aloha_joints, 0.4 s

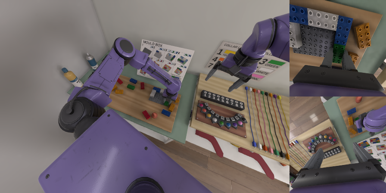R joints 135 10 49 77 114 93 -163, 538 -56 354, 0 0 -100, 0 100 0, 94. L joints 99 25 50 94 -67 -62 -84, 489 121 37, 1 0 -100, 27 -96 0, 31. Torso joints 762. Base. Head 38 59. Camera 103 42 704, 40 31 -86, 61 -79 0
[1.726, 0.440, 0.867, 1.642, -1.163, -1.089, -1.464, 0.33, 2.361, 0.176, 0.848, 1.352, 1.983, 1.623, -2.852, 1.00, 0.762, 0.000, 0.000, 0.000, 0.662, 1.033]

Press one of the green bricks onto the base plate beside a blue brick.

[1.719, 0.440, 0.871, 1.634, -1.154, -1.088, -1.473, 0.49, 2.360, 0.175, 0.848, 1.350, 1.983, 1.623, -2.852, 1.00, 0.762, 0.000, 0.000, 0.000, 0.662, 1.033]
